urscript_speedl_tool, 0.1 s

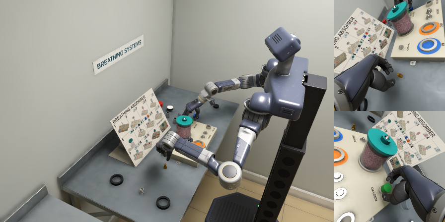R 188 1014 1421, -2 100 0, -97 -2 -24, 37, tips 15 21 124, 24 72 125, 6 72 125, -10 41 63, -22 40 57. L 31 999 1053, 0 100 0, 24 0 -97, 20, tips 15 -30 124, 24 -64 125, 6 -64 125, -10 -40 66, -21 -39 59. Base. Camera 1928, 2 56 83, 100 -3 0

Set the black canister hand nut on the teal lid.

speedl(in_tool([-0.089, -0.104, -0.064, 0.00, 0.00, 0.00]), a=5) # right
rq_move(154) # right
set_thumb([0.000, -0.020, 0.000]) # right
set_index([0.001, 0.024, 0.000]) # right
set_middle([0.005, 0.024, 0.001]) # right
set_ring([0.000, 0.001, 0.010]) # right
set_little([0.000, 0.000, 0.000]) # right
speedl(in_tool([0.000, 0.000, 0.000, 0.00, 0.00, 0.00]), a=5) # left
rq_move(203) # left
set_thumb([0.000, 0.000, 0.000]) # left
set_index([0.000, 0.000, 0.000]) # left
set_middle([0.000, 0.000, 0.000]) # left
set_ring([0.000, 0.000, 0.000]) # left
set_little([0.000, 0.000, 0.000]) # left
set_base([0.000, 0.000, 0.00])
